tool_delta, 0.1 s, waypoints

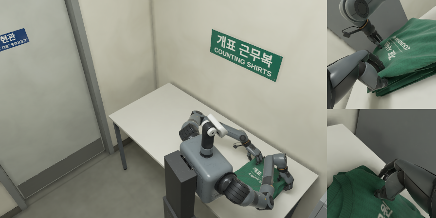R 749 1606 1055, -15 98 12, 70 19 -68, 40, tips 17 18 124, 26 74 124, 6 74 124, -15 74 121. L 599 1599 1234, 17 97 -16, -71 23 67, 31, tips 17 -23 123, 26 -70 124, 6 -71 124, -15 -71 121. Base. Camera 1668, -2 65 76, 100 4 0

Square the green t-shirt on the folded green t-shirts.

R500503499499500500504t500499500i501504500m500504500r499504500 L500504499496499500507t500503500i500498500m500498500r500498500 B500500500
